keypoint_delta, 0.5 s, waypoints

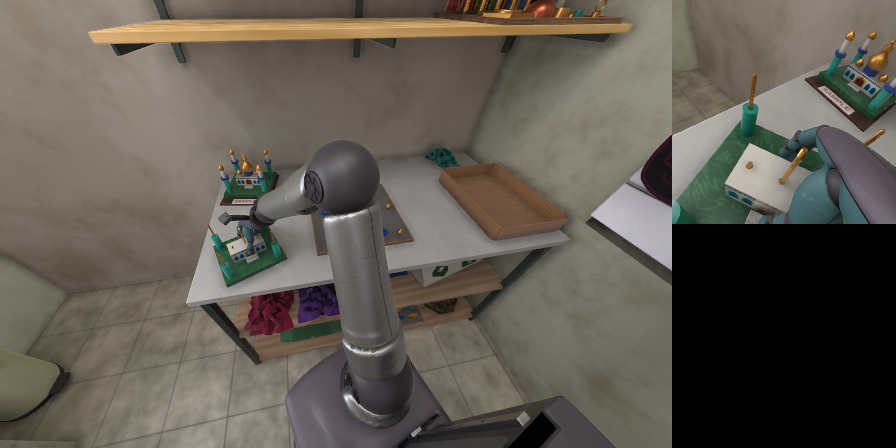R -305 586 493, -25 94 -22, -55 4 83, 68, tips 15 5 125, 23 88 126, 6 88 126, -10 41 59, -22 40 53. Base. Camera 1466, 0 71 71, 100 0 0

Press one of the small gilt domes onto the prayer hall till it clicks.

R501458500497499504502499497t500501500i500498500m500500500r500500506l501499505 B500500500
